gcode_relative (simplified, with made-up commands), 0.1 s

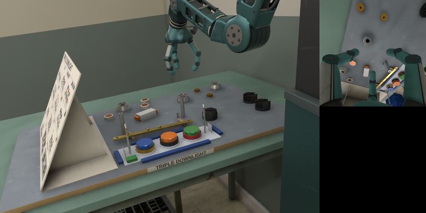R 495 153 977, 0 0 -100, -100 -9 0, 76, tips 0 -46 152, 40 23 152, -40 23 152. Base. Camera -470 389 1219, 92 -13 -36, -19 -98 -11

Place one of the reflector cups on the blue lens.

G91 G1 X6.9 Y-0.8 Z0.0 A0.0 B0.0 C0.0 S76.2
